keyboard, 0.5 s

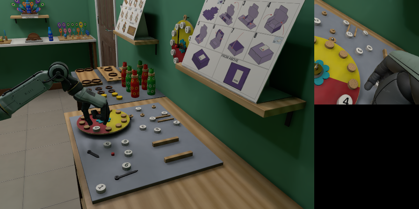R -245 513 939, 0 100 1, 99 0 11, 23, tips 20 26 148, 20 86 150, 8 52 89, -13 48 79. Base. Camera 610, 1 42 91, 100 -2 0

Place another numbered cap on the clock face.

> d42 f19 s62 e23
